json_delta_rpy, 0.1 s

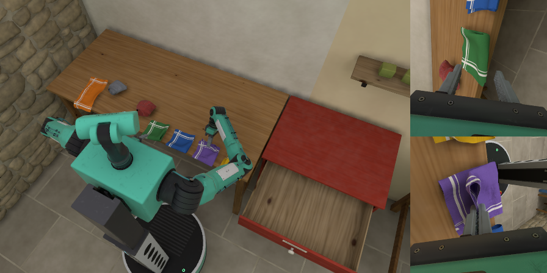R 536 -89 862, -55 0 -83, -83 0 55, 2. L 384 263 865, 82 0 -57, -57 -2 -82, 59. Base. Camera -223 -524 2385, 45 27 -85, 47 -88 -4

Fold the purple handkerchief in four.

{"right": {"position": {"x": 3.0, "y": 0.6, "z": -5.6}, "rotation": {"roll": -0.1, "pitch": 1.1, "yaw": 0.0}, "grip": 0.03}}
